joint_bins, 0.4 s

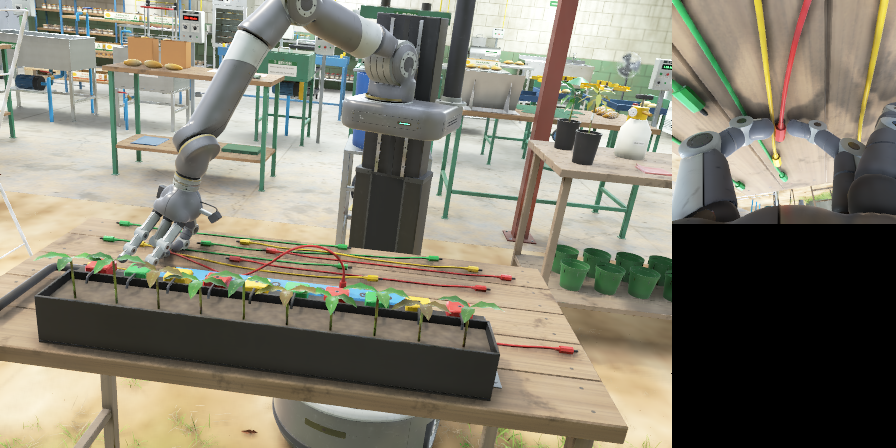R joints 22 64 -3 85 -26 26 -14, 633 -304 6, 9 -22 -97, 100 4 8, 15, tips 0 -25 156, 30 125 157, 0 14 160, -30 125 157. Torso joints 875. Base. Camera 1640 534 572, -87 -36 -34, -41 91 9

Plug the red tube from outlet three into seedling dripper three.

128 128 128 128 128 128 128 15 128 128 128 128 128 128 128 123 128 128 128 128 128 128 128 128
